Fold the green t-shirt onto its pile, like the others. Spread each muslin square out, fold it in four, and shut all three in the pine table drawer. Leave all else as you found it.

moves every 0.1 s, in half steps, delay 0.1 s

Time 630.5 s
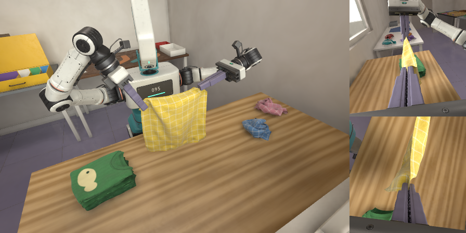C537 R466587379542590509552484416002e384576388 L519582403412527461459500591002e589599495

hold
hold
hold
hold
R495500511 L494502512
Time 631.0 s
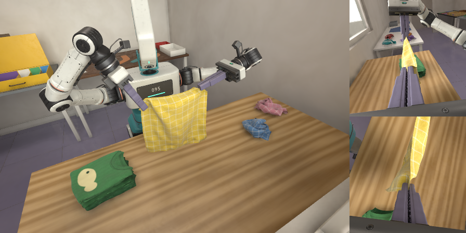C537 R466587379542590509552484416002e384576388 L519582403412527461459500591002e589599495

R489502521 L490502524
R486502531 L486502531
R486504533 L486502533
R486506533e478498509 L485506535
R485506535 L484508537
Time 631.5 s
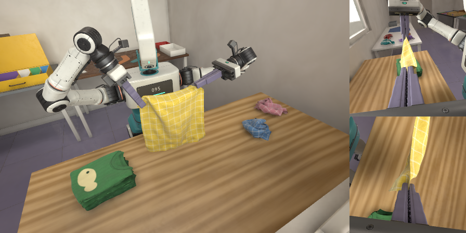C537 R463588386542590509552484416002e380577389 L516582410412527461459500591002e590601500

R483508538 L482510540
R482512540 L482514540501502498500e500504536
R482516540 L483518543e499504542
R481518542 L482520545
R480526544 L480528544
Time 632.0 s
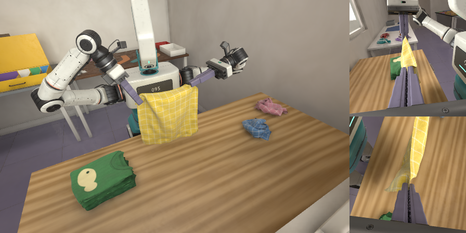C537 R458591396542590509552484416002e373578391 L511586421412528461460500591002e590602510

R481534542 L484540537
R491542522501498503500 L493548514501498498500
R501548498 L504552493504496497500
R507552481500498504500 L512554477504496496500
R510552471500496504500 L514552469504494496500
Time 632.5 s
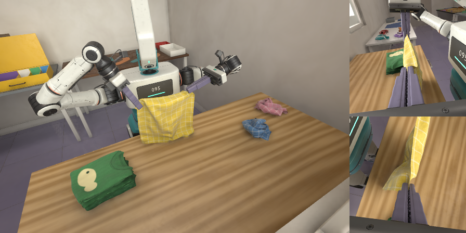C537 R456602402541591509553485417002e367583392 L509598426413529460458499591002e589606519

R515548465497496505500 L516548463503494495500
R517544462497496505500 L518544460505492494500
R519542458497496505500 L518544455505492494500
R519542454497498505500e514510489 L520544452505492494500
R519542454497498505500e516508490 L520544452505492494500
